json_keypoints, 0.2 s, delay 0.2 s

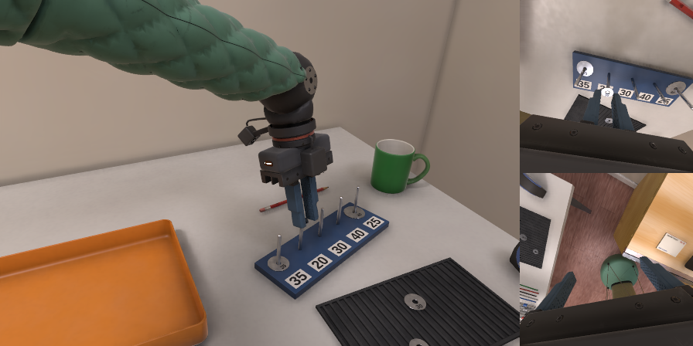R 640 38 303, 0 0 -100, 0 -100 0, 110. L 744 585 86, -8 -25 -97, 95 -31 0, 19. Camera 283 407 441, 76 43 -49, 49 -87 0
{"right": {"points": [640.7, 38.0, 423.2, 640.5, 102.8, 303.1, 640.3, -27.2, 303.4]}, "left": {"points": [753.6, 614.8, 201.9, 762.6, 579.2, 86.0, 725.3, 591.4, 86.0]}}

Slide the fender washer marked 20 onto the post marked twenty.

{"right": {"points": [640.7, 37.8, 423.1, 640.6, 102.7, 303.0, 640.5, -27.3, 303.2]}, "left": {"points": [753.2, 615.2, 177.6, 759.4, 580.5, 61.7, 727.8, 590.8, 61.7]}}
